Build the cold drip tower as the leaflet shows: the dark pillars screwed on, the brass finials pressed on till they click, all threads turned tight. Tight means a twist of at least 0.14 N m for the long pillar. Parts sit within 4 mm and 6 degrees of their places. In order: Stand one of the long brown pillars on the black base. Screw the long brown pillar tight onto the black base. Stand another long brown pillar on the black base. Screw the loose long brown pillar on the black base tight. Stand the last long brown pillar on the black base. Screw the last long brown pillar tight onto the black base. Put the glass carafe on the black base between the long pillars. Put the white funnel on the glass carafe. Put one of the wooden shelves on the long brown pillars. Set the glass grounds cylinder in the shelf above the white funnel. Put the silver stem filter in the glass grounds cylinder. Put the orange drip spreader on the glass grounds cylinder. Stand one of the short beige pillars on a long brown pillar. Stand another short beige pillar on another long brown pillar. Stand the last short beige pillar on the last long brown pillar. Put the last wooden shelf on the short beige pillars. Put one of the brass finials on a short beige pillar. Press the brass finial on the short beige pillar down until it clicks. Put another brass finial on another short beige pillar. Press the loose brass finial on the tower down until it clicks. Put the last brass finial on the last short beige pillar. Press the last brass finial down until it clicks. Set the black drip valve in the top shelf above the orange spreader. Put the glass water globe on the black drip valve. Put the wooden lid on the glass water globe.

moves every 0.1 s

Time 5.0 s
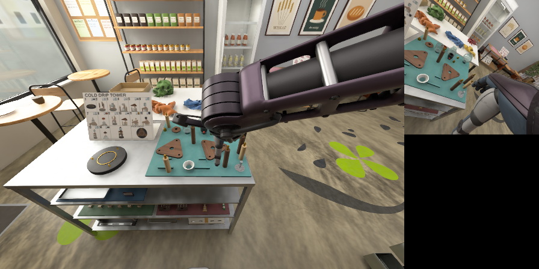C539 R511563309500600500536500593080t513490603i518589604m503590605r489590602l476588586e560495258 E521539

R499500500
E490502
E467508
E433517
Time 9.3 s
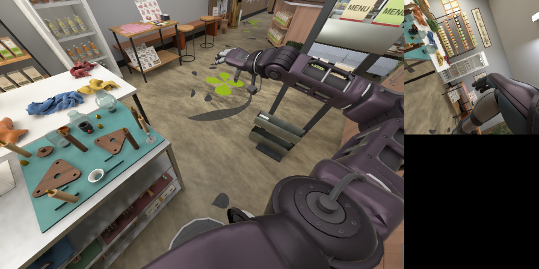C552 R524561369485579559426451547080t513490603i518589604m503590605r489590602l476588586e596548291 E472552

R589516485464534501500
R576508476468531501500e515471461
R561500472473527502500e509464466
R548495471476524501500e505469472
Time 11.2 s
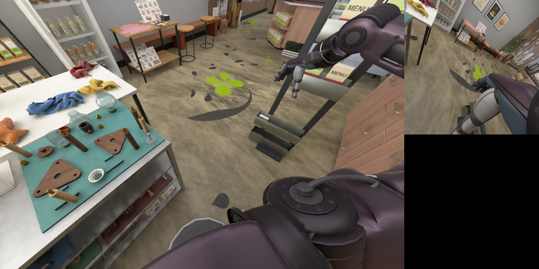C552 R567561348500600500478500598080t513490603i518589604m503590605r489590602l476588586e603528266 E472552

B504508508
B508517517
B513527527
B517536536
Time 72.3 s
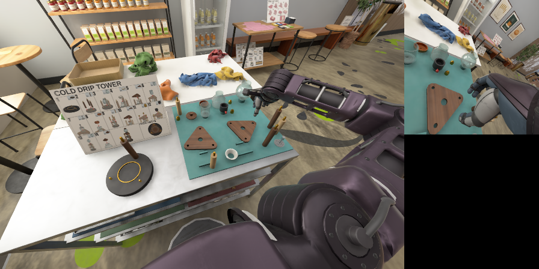C552 R556593353499600500532500595040t512513604i520565605m506566605r492534556l482532550e598551287 E472552

R542500471500509499500e520504458
R538500473500508500500e516495460
R531500478500507500500e511490468
R523500483499505499500e508492475
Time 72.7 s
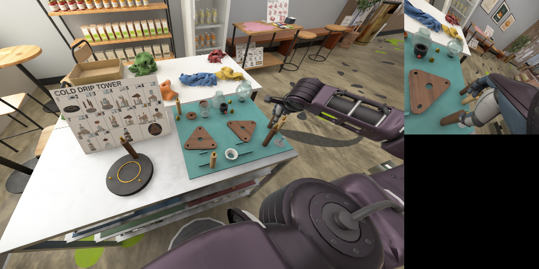C552 R572594343500600501543500590040t512513604i520565605m506566605r492534556l482532550e605550270 E472552

R514500489499503499500
R507500494500502500500
R503500498
hold
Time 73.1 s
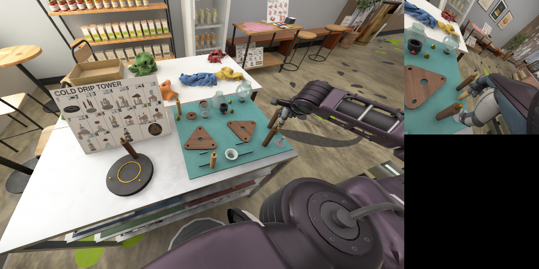C552 R575594341500600500545500589040t512513604i520565605m506566605r492534556l482532550e606549265 E472552

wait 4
R498500500
hold
Re499493502
hold
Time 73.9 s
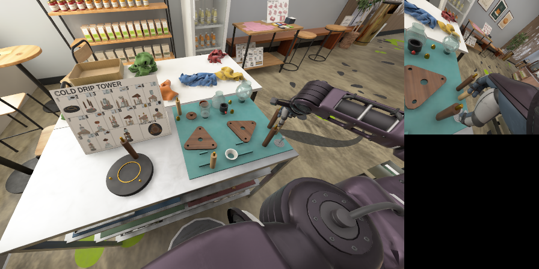C552 R575594341500600500545500589040t512513604i520565605m506566605r492534556l482532550e606549265 E472552

hold
hold
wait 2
R499504501e499495501
R499511501e498493504
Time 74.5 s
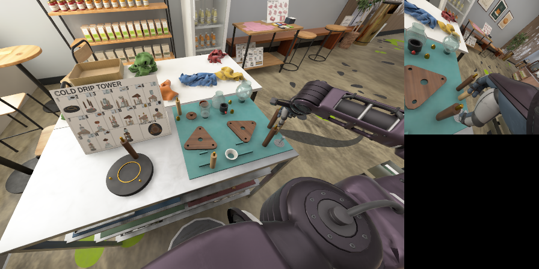C552 R575595341500600500545500589040t512513604i520565605m506566605r492534556l482532550e606547265 E472552

R498520501e499495504
R499526500500501500500e498497506
R499527500
R499525500t501506500i499495500m500495500
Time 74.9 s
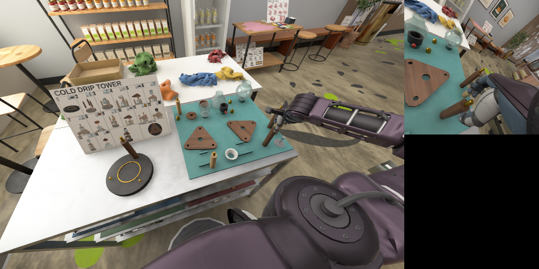C552 R575605341500600500546500589040t512513604i520565605m506566605r492534556l482532550e606546268 E472552

R499518499t501512500i499488500m500489500
R499512499t500512500m500489500
Rt500511500i500490500m500489500
R499501500t500504499i500499500m500499500r500500499
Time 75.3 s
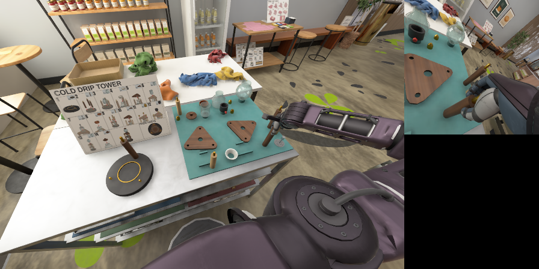C552 R575611341500600500546500589020t513522605i520555605m506556605r492534556l482532550e605546269 E472552

Rt501509497i500498499m500498499r500500498l500501498
Rt501515495i499495498m499496497l501500498
Rt501513496m499494497r500500497
Rt501513496i499492498m499492497l501500498
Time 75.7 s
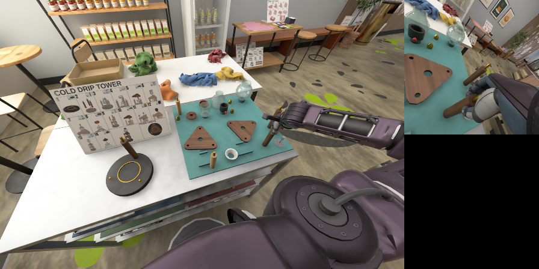C552 R575611341500600500546500589018t513525604i520555605m505556605r492534553l482533548e605546269 E472552

Rr500500498
Rr500500498l500500498
R499499500r500500498l500500498
R499493500
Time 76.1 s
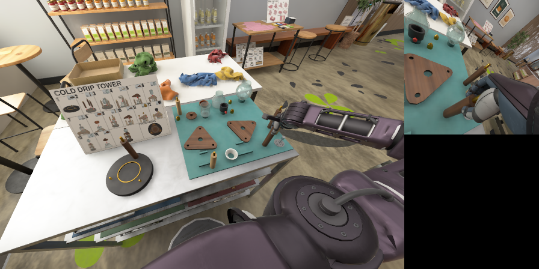C552 R575611341500600500546500589018t513524604i520554605m505556605r492534551l482533546e605546269 E472552

R497486500500499499500r500500498l500501498
R490481501500497499500
R480479503500495500500
R466482507500491500500r500501498l500501499
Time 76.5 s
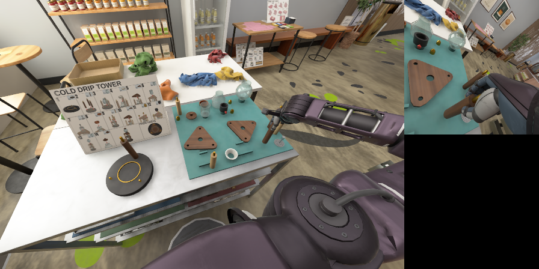C552 R571603342500600500542500591018t513524604i520554605m505556605r492534549l482534544e605546270 E472552

R455485509500488500500
R449487510500486500500
R447488509500485500500
R447488508500485500500r499501499
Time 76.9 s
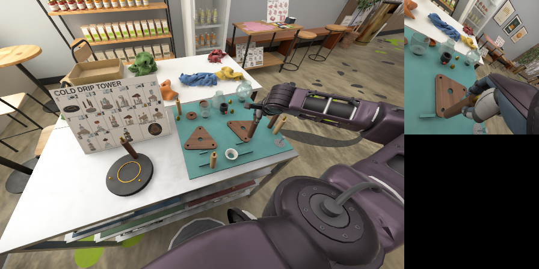C552 R550597346500600500523500597018t513524604i520554605m505556605r492535548l482535543e600548283 E472552

R448488507500485500500
R447488506500485500500
R447488505500485501500e476501534
R446487504500484501500
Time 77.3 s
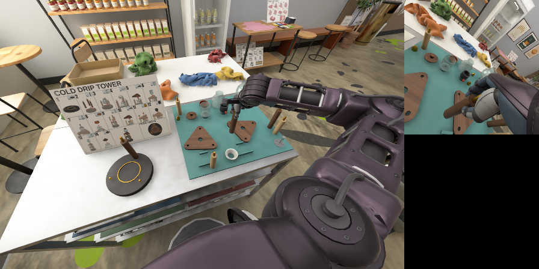C552 R528593348500600500500500600018t513524604i520554605m505556605r491535547l482535543e591550298 E472552

R446488502500484500500
R447488499500484500500
R447487497500484500500
R447486495500484501500
